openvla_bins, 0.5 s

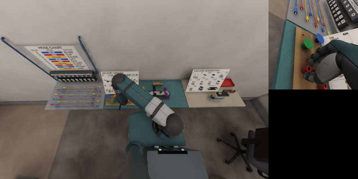R -186 148 1055, 6 39 92, -83 -49 26, 22, tips 15 28 124, 24 65 125, 6 66 125. Head 0 62. Camera 1037, 0 -47 -88

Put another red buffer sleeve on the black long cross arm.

129 130 133 128 128 128 60 128 128 128 128 128 128 128 129 128 128 128
